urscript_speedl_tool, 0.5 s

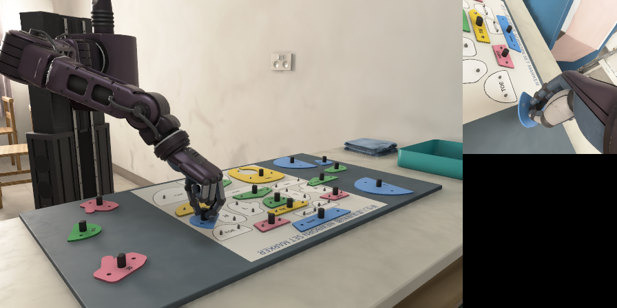R -47 254 645, 0 100 1, 96 1 -27, 8, tips 13 27 104, 20 46 106, 5 48 105, -9 34 51, -18 33 47. Base. Camera 333, 0 23 97, 100 0 0

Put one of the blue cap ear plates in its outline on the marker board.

speedl(in_tool([-0.057, 0.056, 0.001, 0.00, 0.00, 0.69]), a=5)
rq_move(255)
set_thumb([0.000, 0.000, 0.000])
set_index([0.000, 0.000, 0.000])
set_middle([0.000, 0.000, 0.000])
set_ring([0.000, 0.000, 0.000])
set_little([0.000, 0.000, 0.000])
set_base([0.000, 0.000, 0.000])
